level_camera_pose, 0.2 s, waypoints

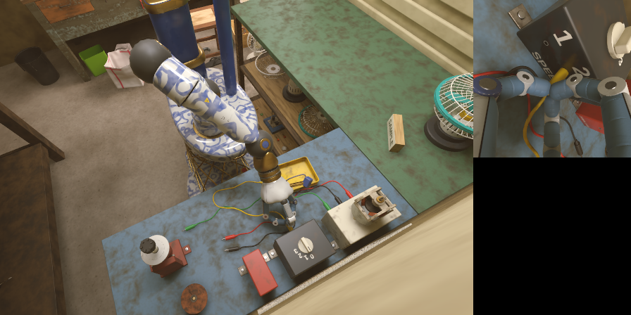R 100 729 197, 31 68 -66, -64 -37 -67, 2, tips 0 -10 132, 5 3 130, -9 5 133. Base. Camera 775, -6 86 50, 100 7 0
R525682299531568434436463433002t500500500i500500500m500500500 B500500500

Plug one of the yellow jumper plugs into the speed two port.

R525683300530569434435464433000t500505498i498499499m507496496 B501501500
